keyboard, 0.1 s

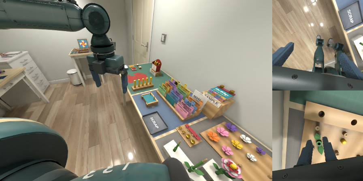R 663 495 64, 0 100 0, -67 0 -74, 25. L -99 211 294, 0 100 0, 94 0 -34, 110. Base. Camera 551, 0 62 79, 100 0 0

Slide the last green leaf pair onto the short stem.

R> f8
